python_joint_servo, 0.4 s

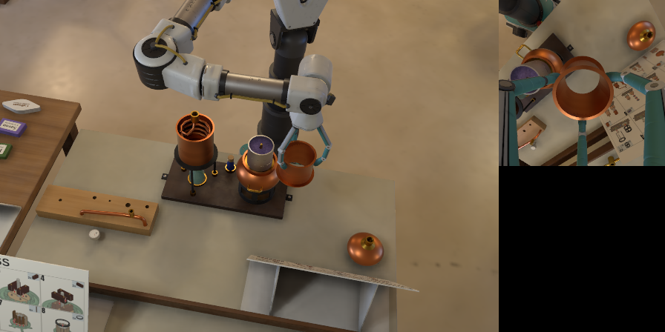R joints 75 49 -81 112 -100 91 -110, 431 -148 319, 0 0 -100, 99 -15 0, 84, tips 0 -46 199, 42 25 199, -42 25 199. Torso joints 485. Base. Camera 1180 -602 1365, -57 24 -79, 32 95 6
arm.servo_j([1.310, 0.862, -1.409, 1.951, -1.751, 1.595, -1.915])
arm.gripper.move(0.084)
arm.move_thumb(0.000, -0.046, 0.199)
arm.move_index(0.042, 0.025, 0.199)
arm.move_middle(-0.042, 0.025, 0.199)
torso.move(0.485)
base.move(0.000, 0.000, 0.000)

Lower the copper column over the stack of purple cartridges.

arm.servo_j([1.329, 1.075, -1.357, 2.263, -1.663, 1.648, -1.803])
arm.gripper.move(0.069)
arm.move_thumb(0.000, -0.022, 0.194)
arm.move_index(0.009, 0.005, 0.191)
arm.move_middle(-0.009, 0.005, 0.192)
